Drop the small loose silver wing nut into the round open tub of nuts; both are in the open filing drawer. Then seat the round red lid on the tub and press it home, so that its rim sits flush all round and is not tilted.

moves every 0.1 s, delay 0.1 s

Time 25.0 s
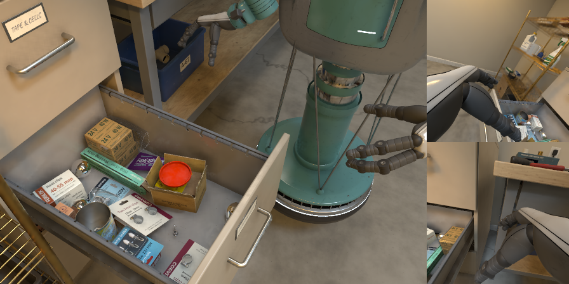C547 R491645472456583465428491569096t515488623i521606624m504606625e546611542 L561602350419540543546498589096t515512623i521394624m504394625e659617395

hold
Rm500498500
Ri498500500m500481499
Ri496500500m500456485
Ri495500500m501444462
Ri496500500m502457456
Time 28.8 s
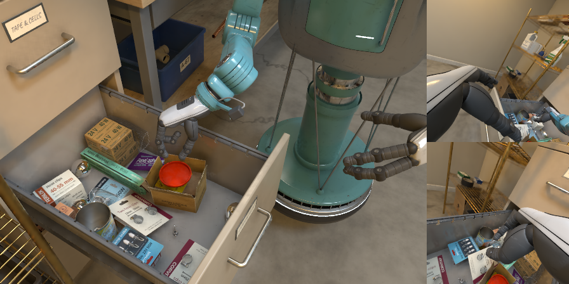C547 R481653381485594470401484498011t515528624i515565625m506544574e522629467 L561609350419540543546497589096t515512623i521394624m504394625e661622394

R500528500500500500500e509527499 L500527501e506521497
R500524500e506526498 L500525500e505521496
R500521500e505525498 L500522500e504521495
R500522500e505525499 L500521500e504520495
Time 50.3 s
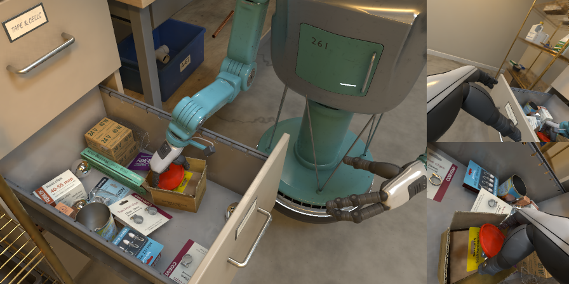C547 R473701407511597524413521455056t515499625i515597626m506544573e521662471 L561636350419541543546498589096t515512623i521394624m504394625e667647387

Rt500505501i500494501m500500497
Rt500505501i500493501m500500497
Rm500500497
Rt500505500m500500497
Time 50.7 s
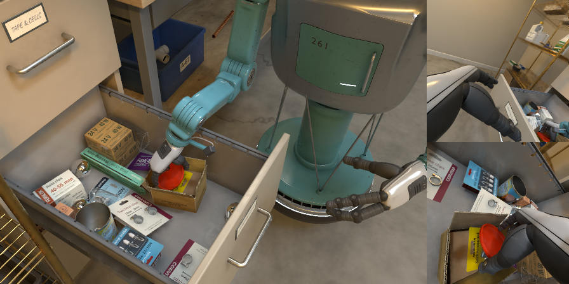C547 R473701407511597523413521455053t516501625i515595626m506544569e521662471 L561636350419541543546498589096t515512623i521394624m504394625e667647387

Rt500503500i501496500m500500498
R500500500t500496500i501502500m500500502
R499499500t500489499i501509499m500500506
R499498499t500487498i500511498m500500506
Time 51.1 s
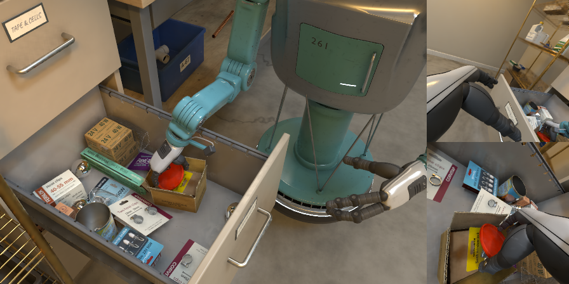C547 R473701407511597524413521455055t515500625i515595626m506544568e521662471 L561636350419541543546498589096t515512623i521394624m504394625e667647387

Rt500490498i500509498m500500505
Rt500496499i500504499
hold
hold
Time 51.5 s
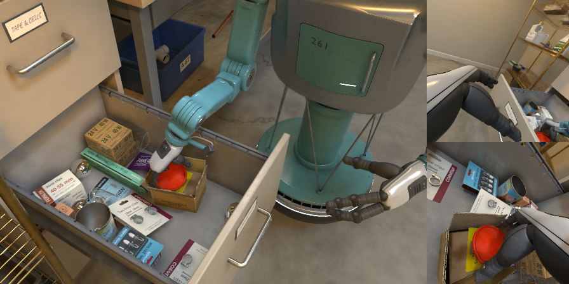C547 R473701407511596524413521455071t515489623i516605624m506544574e520662470 L561636350419541543546498589096t515512623i521394624m504394625e667647387

hold
R501501500501500499500
R501502501502500498500
R501502501502500498500
R501502501502500498500
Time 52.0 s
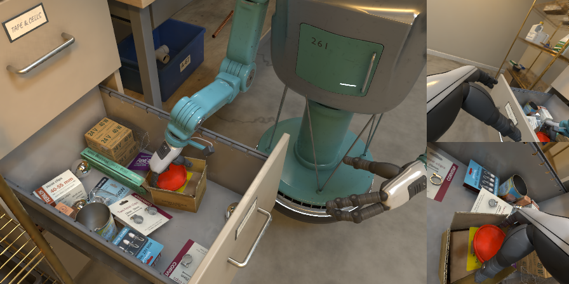C547 R473701407513596526414524456071t515489623i516605624m506544574e520662470 L561636350419541543546498589096t515512623i521394624m504394625e667647387

hold
R500501500
hold
Rt500505501i500495501
Rt500510501i500490501
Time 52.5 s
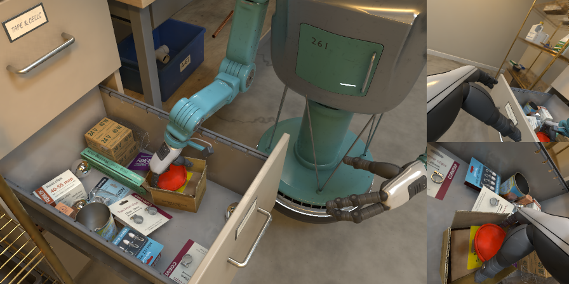C547 R474701407514595527414525456071t515489623i516605624m506544574e520662469 L561636350419541543546498589096t515512623i521394624m504394625e667647387

Rt500512501i500488501
Rt500506501i500497501
Ri500494502m500500499
Rt500507502i500490503m500500497
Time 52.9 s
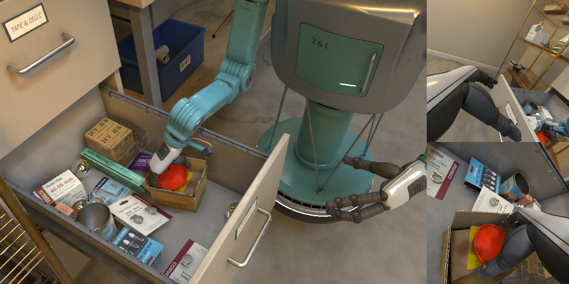C547 R474702407514595527414525456062t516495624i515601625m506544574e520662469 L561636350419541543546498589096t515512623i521394624m504394625e667647387

hold
Rt500509502i500490502m500500497
Rm500500497
Rm500500497
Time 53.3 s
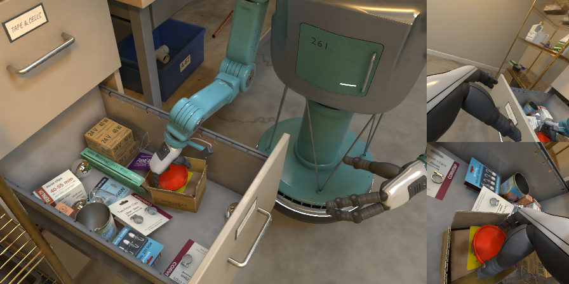C547 R474701407514595527414525456062t515494624i515599626m506544571e520662469 L561636350419541543546498589096t515512623i521394624m504394625e667647387

hold
R501500500499500500500m500500497
R501499501495501502500
R502498502490502504500
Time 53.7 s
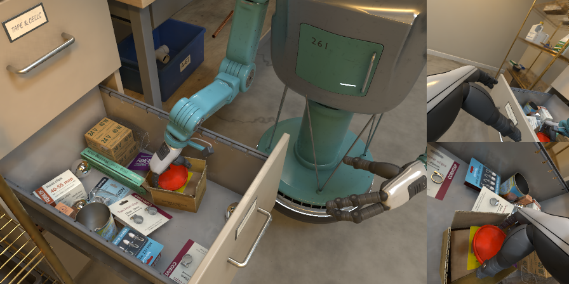C547 R474701407514596525414524456062t515494625i515599626m506544567e521662471 L561636350419541543546498589096t515512623i521394624m504394625e667647387

R503496504486503506500m500500497
R504496504484504507500e511503532
R504496504483504507500e506501536
R504497504485504506500m500501498e504499533
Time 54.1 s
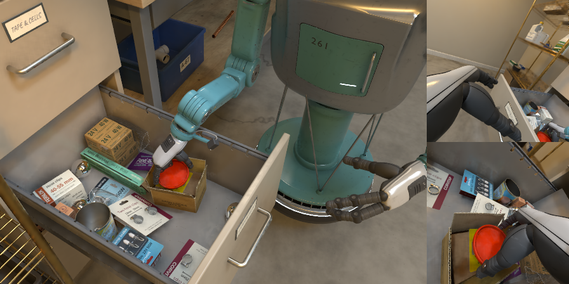C547 R475700407506600505410507457062t515494625i515599626m506544564e525663483 L561636350419541543546498589096t515512623i521394624m504394625e667647387

R503498503489503505500e503499525
R502499502493501503500
hold
hold
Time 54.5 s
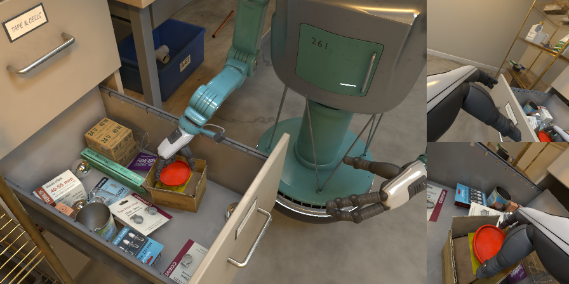C547 R476699408500600490409496459062t515494625i515599626m506545563e526663490 L561636350419541543546498589096t515512623i521394624m504394625e667648387

R500500500
hold
R500494500e494499501
R500484500e490499501
R498475498500501501500
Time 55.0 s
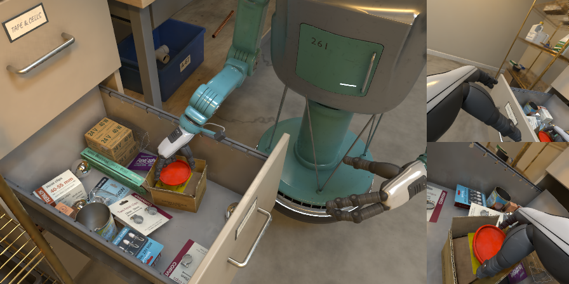C547 R476697408500600490409496459062t515494625i515599626m506545563e524662490 L561636350419541543546498589096t515512623i521394624m504394625e667647387

R495471495
R485475488500503502500
R472485479499507503500
R463494472499510505500
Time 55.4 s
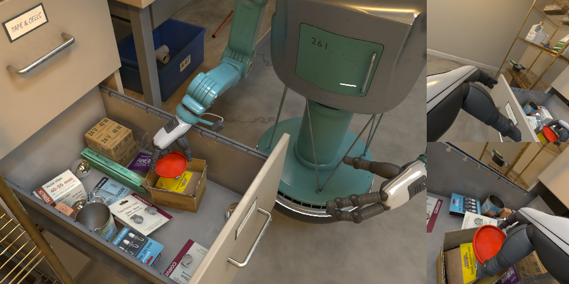C547 R471687405497599490408493463062t515494625i515599626m506545563e519662482 L561636350419541543546498589096t515512623i521394624m504394625e667647387

R460497470499510506500
R460498469499510506500
R460499470499510506500
R461501470499510506500
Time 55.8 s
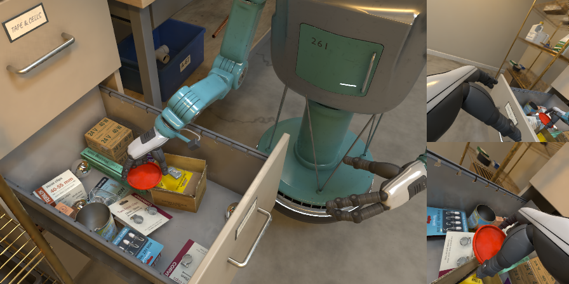C547 R454686392488599490404486477062t515494625i515599626m506545563e511659466 L561636350419541543546498589096t515512623i521394624m504394625e667648387

R462503471498509505500
R463504472498509505500
R463505472499509506500
R467505475499508505500
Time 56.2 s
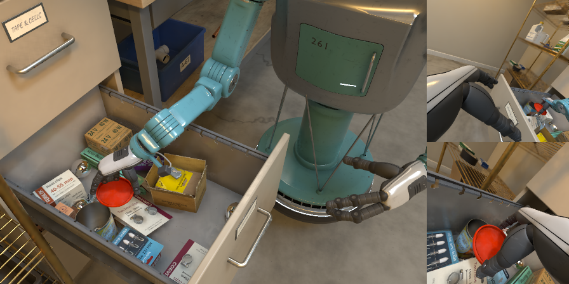C547 R438687380480597491403479490062t515494625i515599626m506545563e504651450 L561636350419541543546498589096t515512623i521394624m504394625e667648387

R474505480499506504500
R483503487499504503500
R492502493
hold
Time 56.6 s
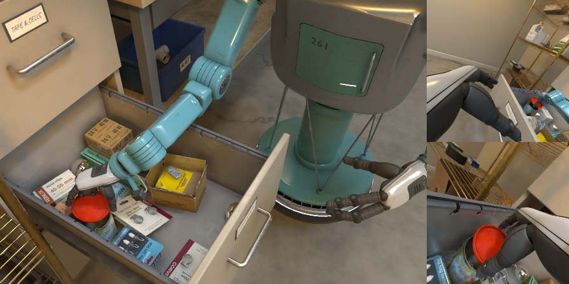C547 R428688373474596492403474498062t515494625i515599626m506545563e500644441 L561636350419541543546498589096t515512623i521394624m504394625e667648387

hold
hold
R500505501
R500510501
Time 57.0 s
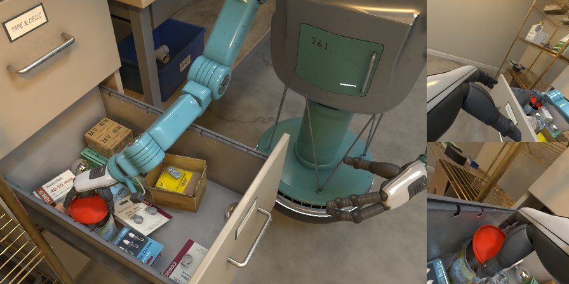C547 R427689372474596492404474498062t515494625i515599626m506545563e500644441 L561636350419541543546498589096t515512623i521394624m504394625e667647387

R500513501
R501512500499499500500
R501510500
R500509500
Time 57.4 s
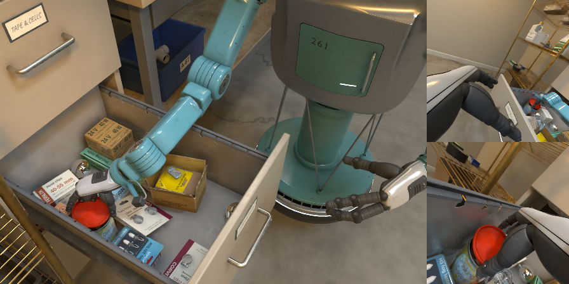C547 R428694373474596491404474498062t515494625i515599626m506545563e500645441 L561636350419541543546498589096t515512623i521394624m504394625e667648387

R500506500
R500504500
R501502500
R501501500500500499500
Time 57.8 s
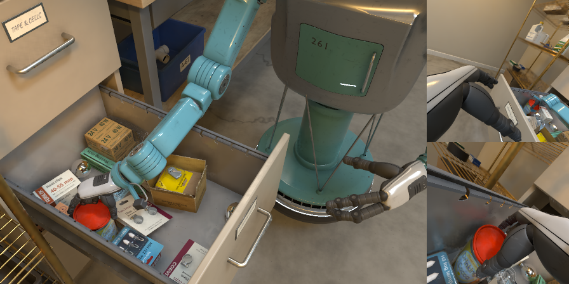C547 R428696373474596491404473498062t515494625i515599626m506545563e500644441 L561636350419541543546498589096t515512623i521394624m504394625e667647387

R501502500500500496500
R500503500500500493500
R499504500501500492500
R499504500501500492500
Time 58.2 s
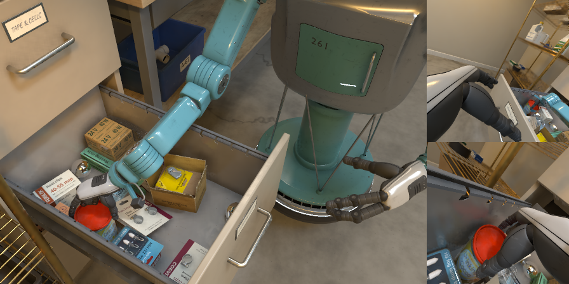C547 R428697373482598491402482498062t515494625i515599626m506545563e499643440 L561636350419541543546498589096t515512623i521394624m504394625e667647387

R499503500500500492500
R499503500500500493500
R498503500500500494500
R499502500500500496500t500507501i500493501
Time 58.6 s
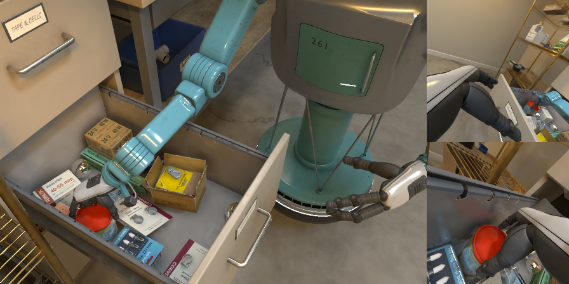C547 R428699373492599491400492498062t515494625i515599626m506545563e497640438 L561636350419541543546498589096t515512623i521394624m504394625e667647387

R499501500500500498500t500502500i500498500
Rt500499500i500501500
R500500500t500498500
Rt500498500i500501500
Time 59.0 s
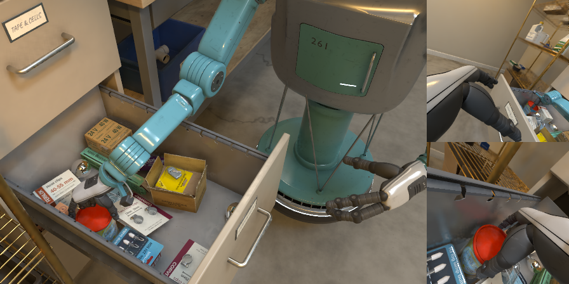C547 R428699373494599491400494498065t515492624i515601625m506545563e496639437 L561636350419541543546498589096t515512623i521394624m504394625e667648387

Rt500498500i500501500
Rt500497499i500505499m500500502
Rt500497499m500499506
Rt500497499
Rm500500506
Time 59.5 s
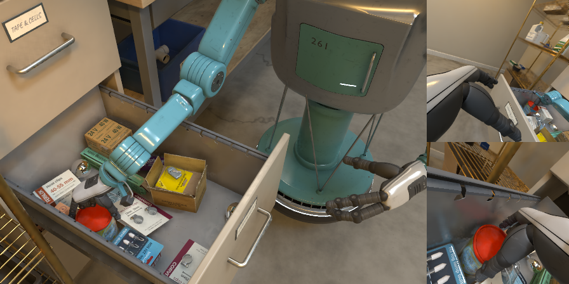C547 R428699373494599491400493498070t515489623i515604624m506544566e496639438 L561636350419541543546498589096t515512623i521394624m504394625e667648387

Rm500500506
hold
hold
Rm500500502
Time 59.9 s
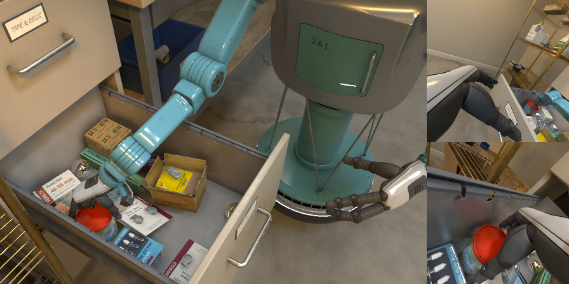C547 R428699373494599491400493498071t515488623i515604624m506544573e496639438 L561636350419541543546498589096t515512623i521394624m504394625e667647387

hold
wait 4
R500497500
R500494500500500499500
R500491500500500496500
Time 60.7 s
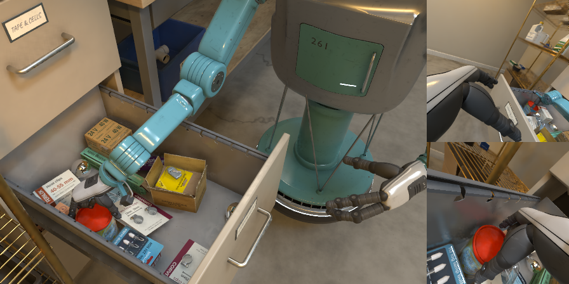C547 R428698373494599491400494498071t515488623i515604624m506544574e496639438 L561636350419541543546498589096t515512623i521394624m504394625e667647387

R499489500500500494500t500507501i500496501
R499490500t500513501i500491501
R501494501500500498500t500516501i500487501
Rt500513500
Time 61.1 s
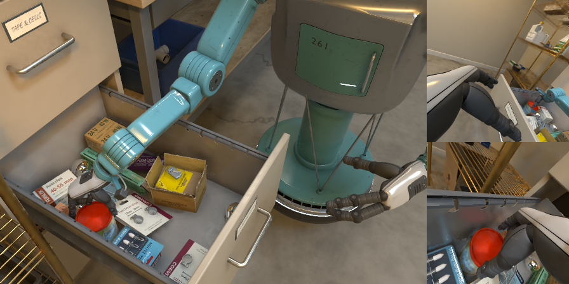C547 R428694373500600491400499497054t515499624i515594627m506544574e496639438 L561636350419541543546498589096t515512623i521394624m504394625e667647387

Rt500513500
Rt500513500i500495499
Rt500507500i500491499
Rt500504500i500490499
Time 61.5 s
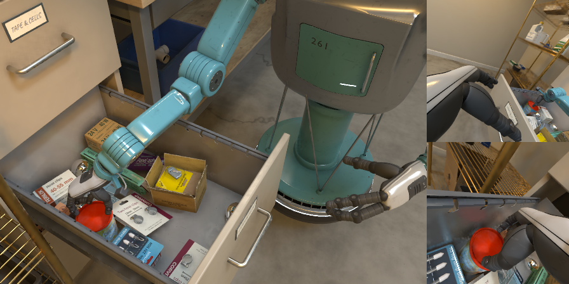C547 R428694373500600491400500497036t515514624i515585626m506544574e496639438 L561636350419541543546498589096t515512623i521394624m504394625e667648387

Rt500499500i500501500
Rt500505500i500498500m500500499
Rt500499500i500497500m500499500
Rt500502500i500495500m500499500
Rt500501500i500498500m500500501
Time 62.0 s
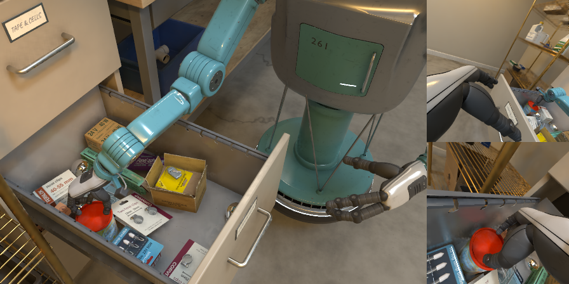C547 R428694373500600491400500497031t515515624i515580625m506543574e496639438 L561636350419541543546498589096t515512623i521394624m504394625e667647387

R500501500t500509499i500493499m500500498
R500503500t500503500i500497500m500501500
R499505500t501508499i501490499m500500498
R499506500t500496501i500503501m500500501
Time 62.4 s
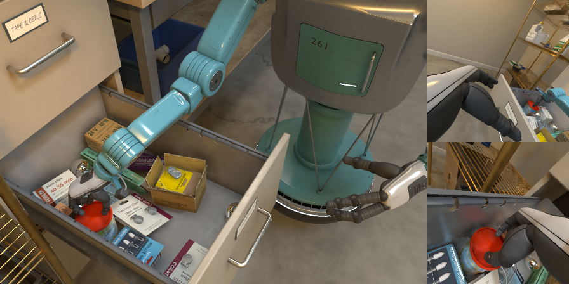C547 R428695373500600491400500498023t515520624i516574625m506544574e495638437 L561636350419541543546498589096t515512623i521394624m504394625e667647387

R499506500
R500506500
R500506500
R501506501
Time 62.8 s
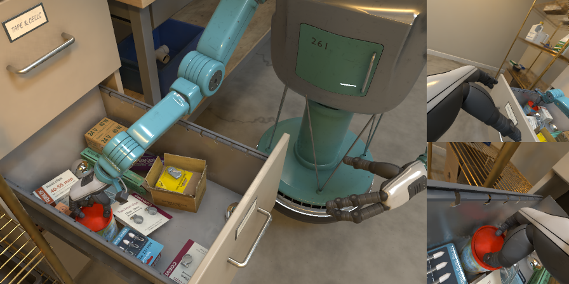C547 R428698373500600491400500498028t515517625i515577626m506543574e495638437 L561636350419541543546498589096t515512623i521394624m504394625e667647387

R501505501
R501508501
R502510502t500500499
R503512503
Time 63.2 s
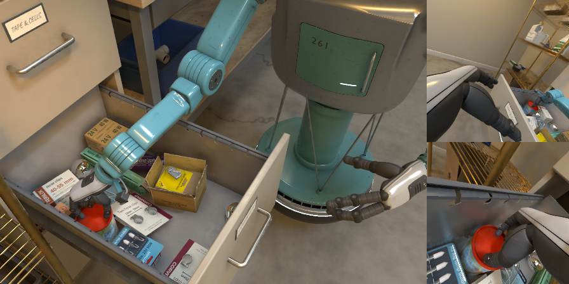C547 R428698373500600490400499497029t515516625i515577626m506543574e495638437 L562636351419541543546498589096t515512623i521394624m504394625e667647387

R503514503i500500499
R503517503t501500500
R504518504i499500500
R504520504
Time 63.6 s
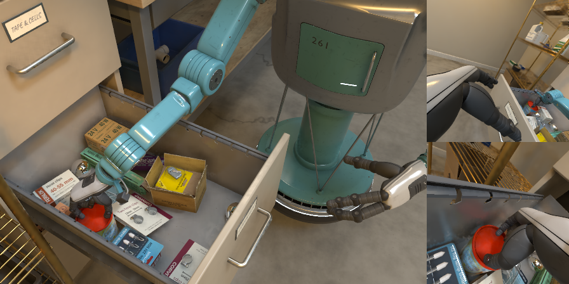C547 R428698373499599490400499497029t514516623i515578625m506543574e495638437 L562636351419540543546498589096t515512623i521394624m504394625e667647387

R504522505t501504500i500496500m500500499
R500502500501500500500t501509500i501492499m500500497
Rt502510500i502491499
Rm500500497 L499500499
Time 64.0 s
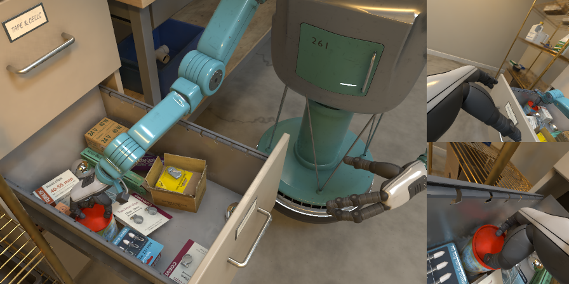C547 R428698372500600490400499497023t514519624i516571624m506543572e495638437 L561636350419541543546498589096t515512623i521394624m504394625e667648387

R501502502500500500500m500500497
Rm500500497
Rm500500497
Rt500493501i499509502m500500505
Rt500491501i499509501
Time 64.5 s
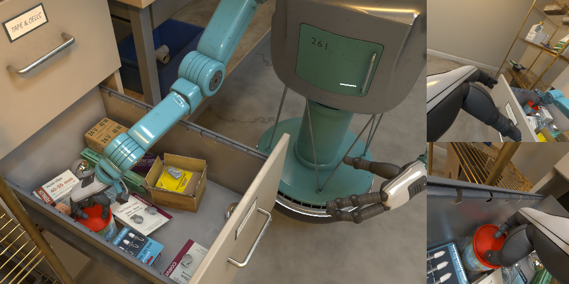C547 R428698373500600490400500497017t515523624i516568624m506543568e495638437 L561636350419541543546498589096t515512623i521394624m504394625e667648387

Rt500490501
Rt499491501i499504500
hold
Rt499494500
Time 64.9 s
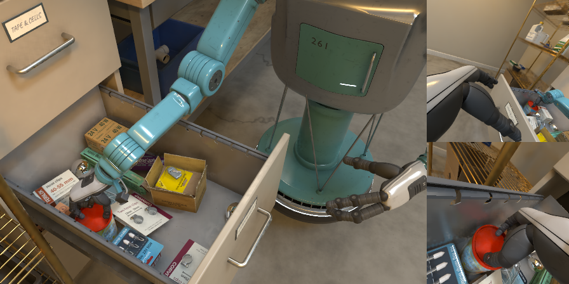C547 R428698373500600490400499497029t515516625i515577625m506543574e495638437 L561636350419541543546498589096t515512623i521394624m504394625e667647387

Rt500496500
hold
Rt500497500
R502496501501501499500t500498500
R502486502t500497499i500502500
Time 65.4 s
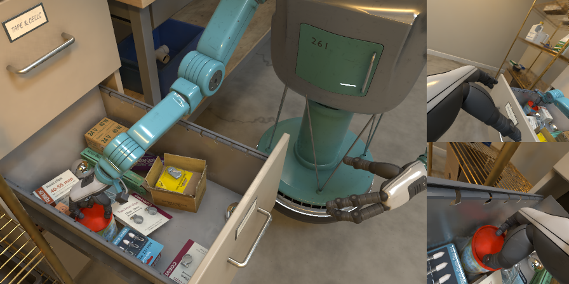C547 R428698373500600490400499497031t515514625i515578625m506543574e495638437 L561636350419541543546498589096t515512623i521394624m504394625e667648387

R503469503499500503500t500491499i500507500
R506457506496500507500t500489500i500512500
R510450509493500511500t500487500i500516500
R513450513491501513500t500486500i500516500
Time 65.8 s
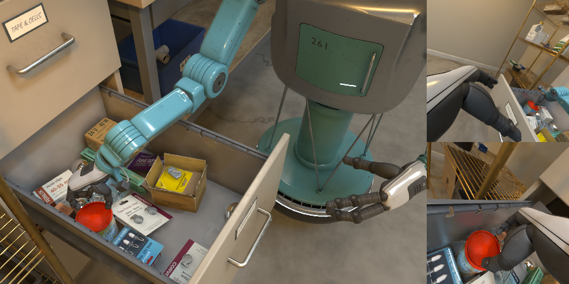C547 R429684374493599487400493498045t515505624i515587626m506543574e500645443 L561636350419541543546498589096t515512623i521394624m504394625e667647387

R512457513492501512500t500485499i500516498
R509468510494501510500
R505482505496500506500t501494499
R502493502
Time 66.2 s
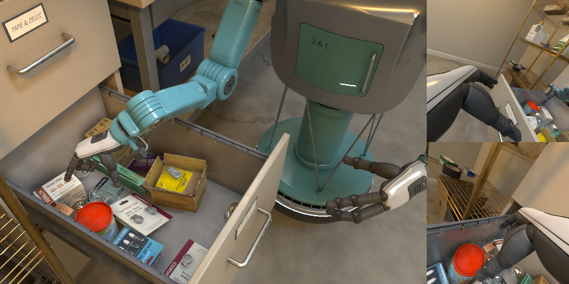C547 R433667379478595477403477501070t515489623i515604624m506543574e505652449 L561636350419541543546498589096t515512623i521394624m504394625e667647387

hold
hold
hold
hold
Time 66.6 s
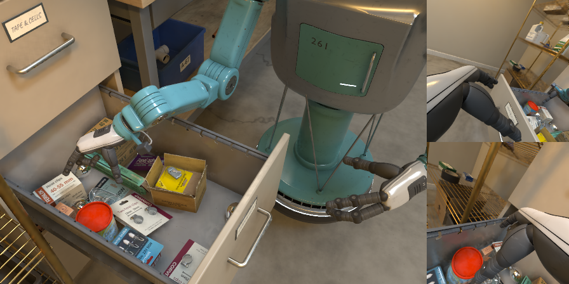C547 R433666379477594476403476501072t515488623i515605624m506543574e505652449 L561636350419541543546498589096t515512623i521394624m504394625e667647387

hold
hold
hold
hold
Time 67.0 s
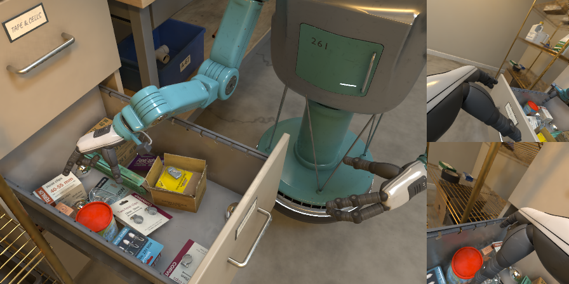C547 R433666379477594476403476501072t515488623i515605624m506543574e505652449 L561636350419541543546498589096t515512623i521394624m504394625e667647387

hold
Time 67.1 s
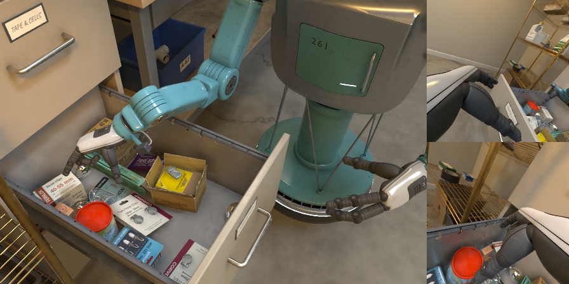C547 R433666379477594476403476501072t515488623i515605624m506543574e505652449 L561636350419541543546498589096t515512623i521394624m504394625e667648387

hold
hold
hold
hold
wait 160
done
